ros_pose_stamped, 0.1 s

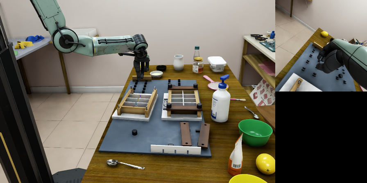R 514 232 96, -5 4 -100, 35 94 2, 16, tips 19 38 149, 31 74 150, 8 74 150, -13 49 79. Base. Camera 306 -961 577, 14 89 -43, 98 -19 -7
pose: {position: {x: 0.5143, y: 0.2323, z: 0.0962}, orientation: {x: -0.179, y: -0.983, z: -0.017, w: 0.026}}
gripper: {position: 0.0164}
thumb: {thumb_x: 0.0190, thumb_y: 0.0384, thumb_z: 0.1486}
index: {index_x: 0.0312, index_y: 0.0738, index_z: 0.1497}
middle: {middle_x: 0.0084, middle_y: 0.0740, middle_z: 0.1499}
ring: {ring_x: -0.0133, ring_y: 0.0486, ring_z: 0.0794}
base: {forward: 0.0000, left: 0.0000, turn_left: 0.000}

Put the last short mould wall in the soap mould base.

pose: {position: {x: 0.5254, y: 0.2823, z: 0.0941}, orientation: {x: -0.177, y: -0.984, z: -0.016, w: 0.029}}
thumb: {thumb_x: 0.0189, thumb_y: 0.0385, thumb_z: 0.1486}
middle: {middle_x: 0.0083, middle_y: 0.0739, middle_z: 0.1499}
ring: {ring_x: -0.0133, ring_y: 0.0481, ring_z: 0.0791}
base: {forward: 0.0001, left: 0.0000, turn_left: 0.000}
